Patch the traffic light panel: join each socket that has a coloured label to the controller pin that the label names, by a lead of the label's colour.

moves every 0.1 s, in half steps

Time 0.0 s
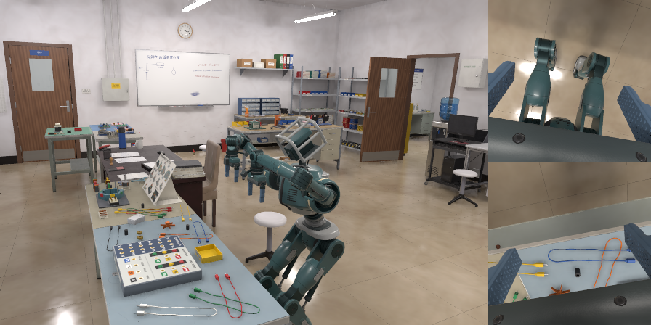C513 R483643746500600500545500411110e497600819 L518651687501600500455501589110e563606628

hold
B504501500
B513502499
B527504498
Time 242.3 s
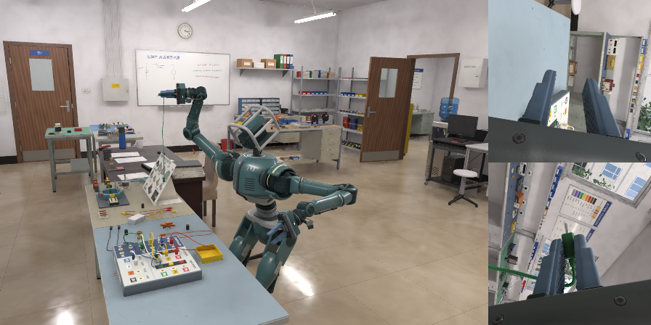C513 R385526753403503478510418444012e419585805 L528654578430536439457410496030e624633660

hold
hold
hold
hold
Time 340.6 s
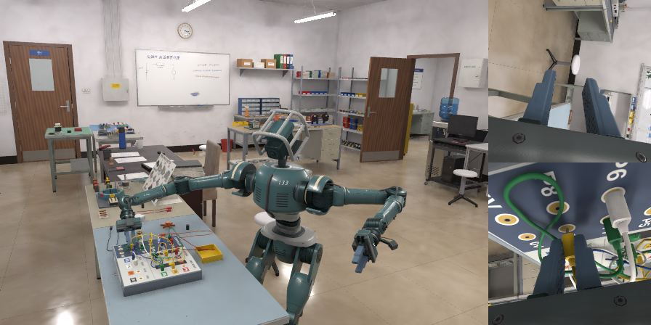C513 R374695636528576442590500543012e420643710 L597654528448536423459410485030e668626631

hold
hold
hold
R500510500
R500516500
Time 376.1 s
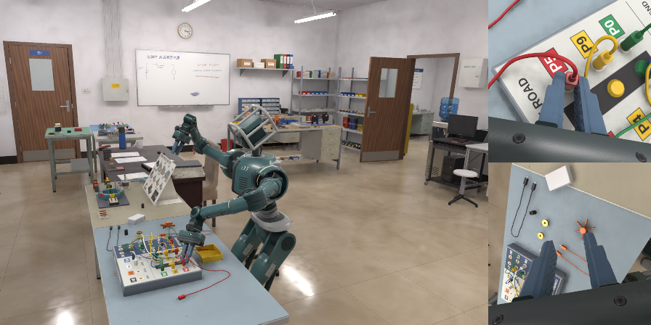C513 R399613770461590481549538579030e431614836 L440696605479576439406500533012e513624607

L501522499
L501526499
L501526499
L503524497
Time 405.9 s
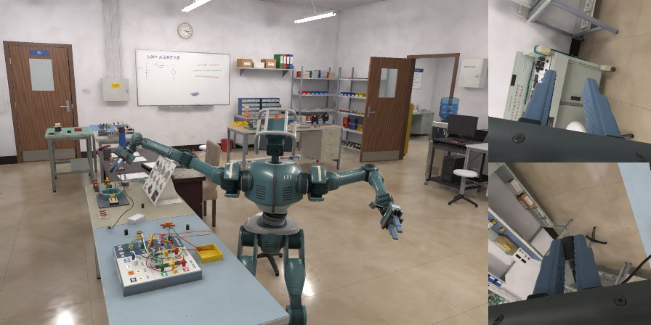C513 R325625721448567448578562502012e423616743 L658654594493536407483591536030e668621719

R500408500444506522500
R500408500444508522500
R500406500444510522500
R500404500443514521500
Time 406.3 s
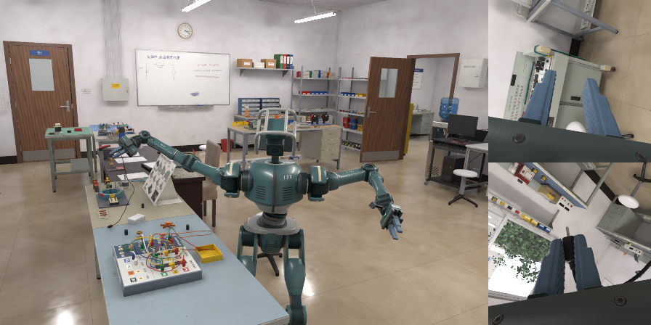C513 R325605721435532431567568469012e426621748 L658654594493536407483591536030e668621719

R500404500445516518500
R500402500447518516500e506538508
R499400499450520516500
R499396499451520515500
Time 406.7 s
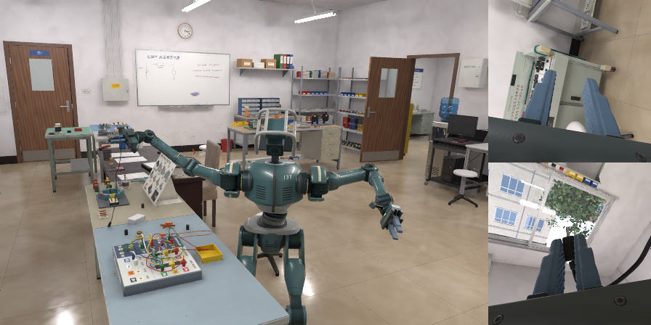C513 R324584720424497435552557436012e427628750 L658654594493536407483591536030e668621719

R501394499455522510500
R503394497461522507500
R507396493468522505500 L500500500
R512402490475520504500
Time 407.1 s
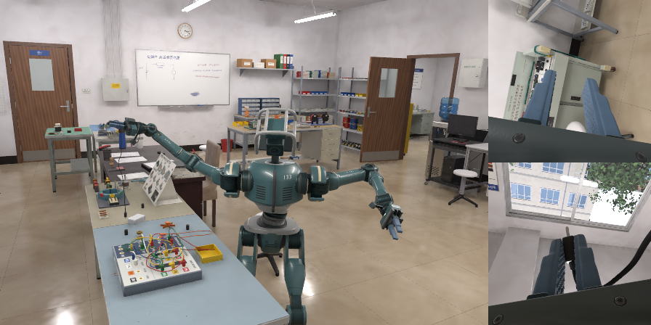C513 R325564720416479449540541418012e429622752 L658654594493536407483591536030e668621719

R521414481482518502500e532424513
R527426474489514500500e533426509
R529444469494510500500e528442505
R527462474497508500500e521462503
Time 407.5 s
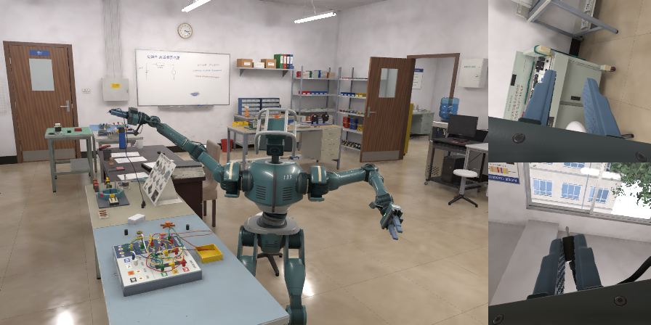C513 R331547714411474462529533410012e436607754 L658654594493536407483591536030e668621719

R524480474500506500500e513484504
R524490468504502501500e460550485
R526488475503504503500e428588466
R523488484e442564465
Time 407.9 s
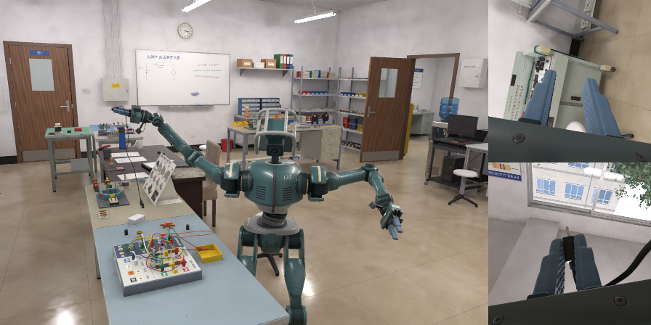C513 R336544708410474464526535410012e430615751 L658654594493536407483591536030e668621719

R525486482501506501500e464532472
R528486479504506501500e468522470
R516492485e478516477
R505498494
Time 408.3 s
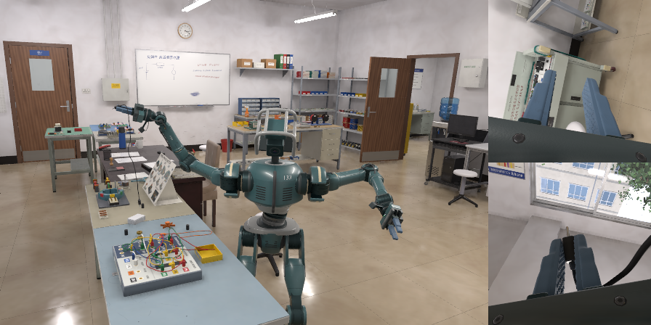C513 R341542705409474466523536410012e423620745 L658654594493536407483591537030e668621719

hold
hold
R499500499
hold
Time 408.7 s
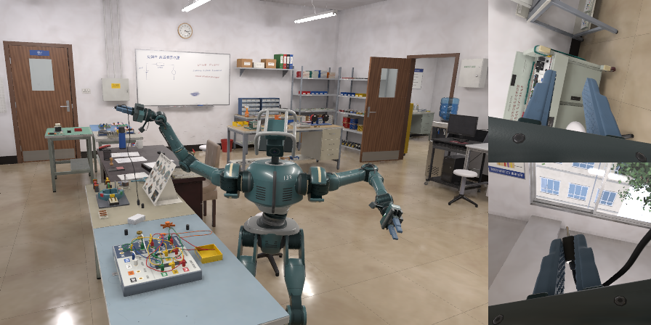C513 R341542705410474466523537410012e423620745 L658654594493536407483591537030e668621719

hold
hold
hold
R537500463511504502500e481518479
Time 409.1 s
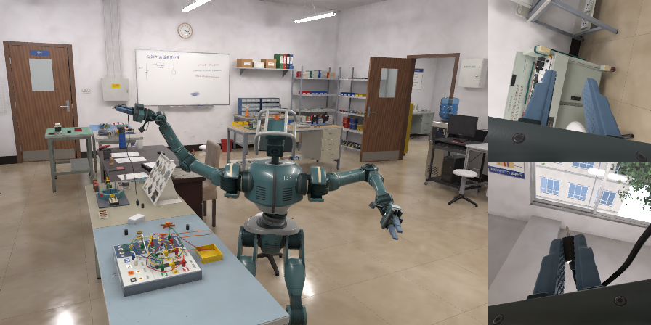C513 R341542705409474466523537410012e423620745 L658654594493536407483591536030e668621719

R572500431520506505500e469524466
R572498431520506505500e472518466
R551500454517502505500e479512472
R533502470513500504500e485506478
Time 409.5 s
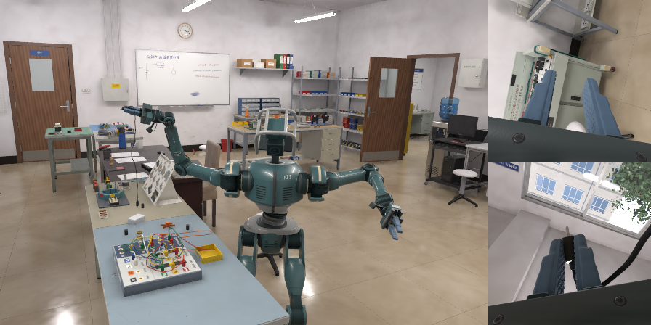C513 R354542692409475466519549415012e418624738 L658654594493536407483591536030e668621719

R527502474513500504500e490506485
R546502456523498508500e480504468
R567502437534496510500e479498464
R578504425541494511500e491480481
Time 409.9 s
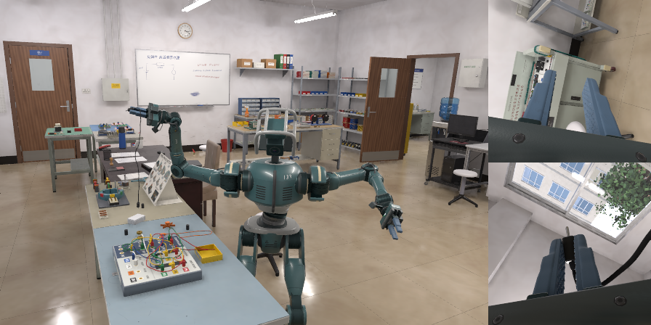C513 R366542681412477459516567427012e414625732 L658654594493536407483591536030e668621719

R582504421544490514500
R583502422547486517500
R581502422549484515500
R581504422549480515500
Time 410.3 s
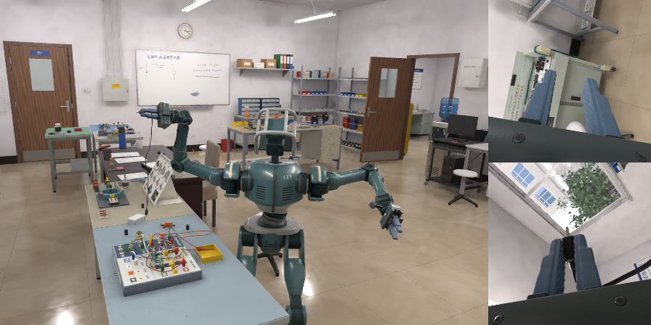C513 R384543665419485444513589457012e415617732 L658654594493536407483591536030e668621719

R582504423546478515500e514448505
R582504423543474515500
R582504423540472515500
R582504421537470513500
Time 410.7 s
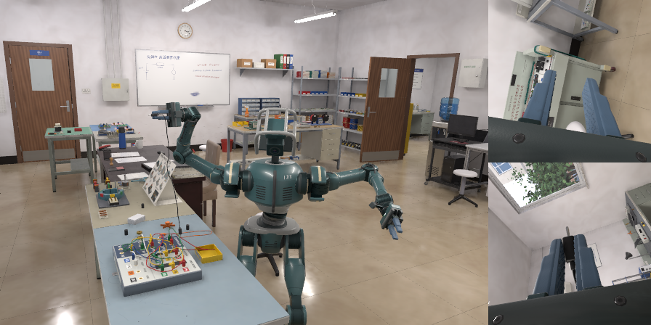C513 R401544648432497427507599489012e418605732 L658654594493536407483591536030e668621719

R582502421536468511500
R585502420534464510500
R585502420530462509500
R585502420527462506500
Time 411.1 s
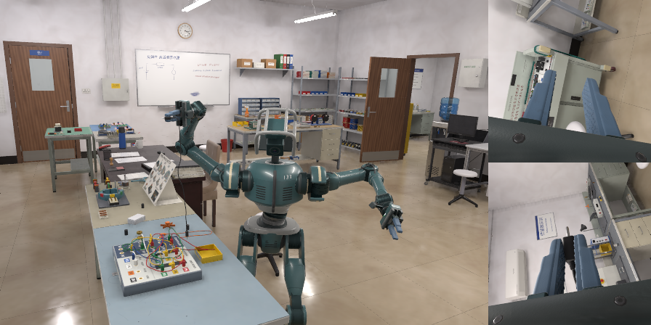C513 R420545631452513413500599515012e422592728 L658654594493536407483591536030e668621719

R586502419524462503500
R586502419518462501500
R587500417515460498500
R586500416515462495500
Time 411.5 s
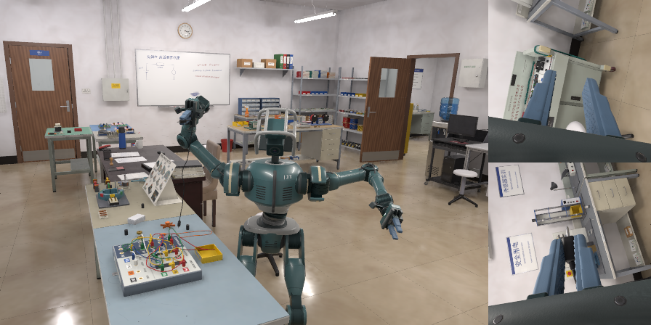C513 R439545613478527406493596529012e426581718 L658654594493536407483591536030e668621719

R587502415512462492500
R589502416508464491500
R587502417507466490500
R587500417504468487500
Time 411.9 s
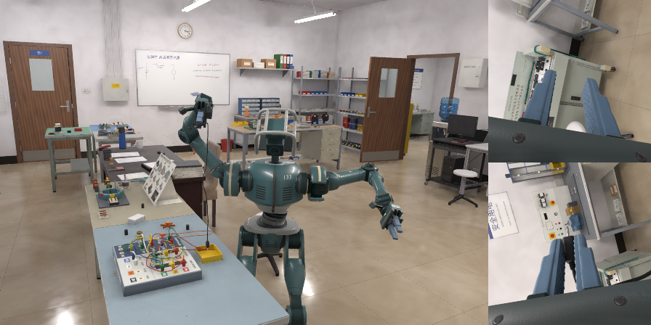C513 R458546596504534406491594534012e430572705 L658654594493536407483591536030e668621719

R590500415502470486500
R589502413501472484500
R589502413499474486500e522488414
R587502415499478486500e524494410
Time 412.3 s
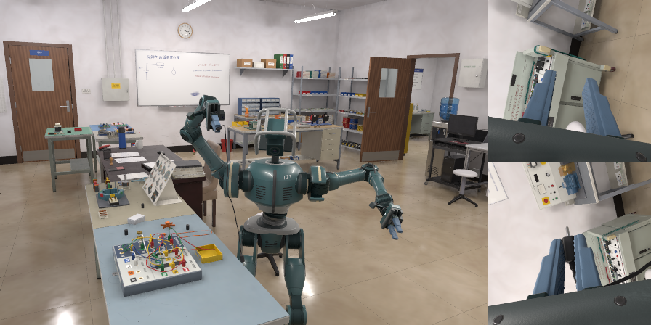C513 R478547577526534410493594534012e436567687 L658654594493536407483591536030e668621719

R582502421499482486500e525502408
R568500435498486487500
R551500451497490492500
R534500469498494496500e510508457
